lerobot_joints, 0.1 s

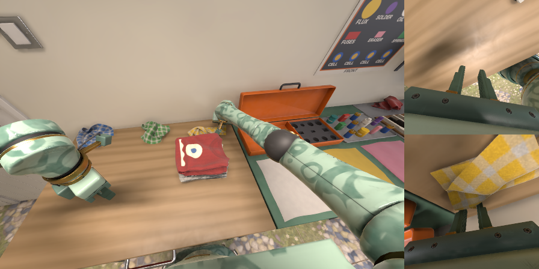R joints 68 8 -60 35 48 -66 -113, 716 -211 797, 49 -16 -86, 31 95 0, 21. L joints 120 61 -120 142 -118 90 9, 323 236 964, 1 -1 -100, -67 -74 0, 28. Torso joints 314. Base. Head -8 48. Camera 153 -10 1349, 66 -9 -74, -14 -99 0
{"right_j1.pos": 68.0, "right_j2.pos": 8.4, "right_j3.pos": -60.4, "right_j4.pos": 34.7, "right_j5.pos": 48.1, "right_j6.pos": -65.8, "right_j7.pos": -112.7, "right_grip.pos": 19, "left_j1.pos": 120.1, "left_j2.pos": 61.5, "left_j3.pos": -119.8, "left_j4.pos": 141.9, "left_j5.pos": -118.3, "left_j6.pos": 89.6, "left_j7.pos": 9.3, "left_grip.pos": 25, "t1.pos": 314.3, "forward.pos": 0.0, "left.pos": 0.0, "turn_left.pos": 0.0, "pan.pos": -7.9, "tilt.pos": 47.9}

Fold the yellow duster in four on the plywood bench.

{"right_j1.pos": 67.9, "right_j2.pos": 8.5, "right_j3.pos": -60.4, "right_j4.pos": 34.6, "right_j5.pos": 48.1, "right_j6.pos": -65.5, "right_j7.pos": -112.9, "right_grip.pos": 22, "left_j1.pos": 120.2, "left_j2.pos": 61.5, "left_j3.pos": -119.8, "left_j4.pos": 141.8, "left_j5.pos": -118.2, "left_j6.pos": 89.6, "left_j7.pos": 9.2, "left_grip.pos": 25, "t1.pos": 314.1, "forward.pos": 0.0, "left.pos": -0.3, "turn_left.pos": 0.0, "pan.pos": -8.0, "tilt.pos": 48.0}
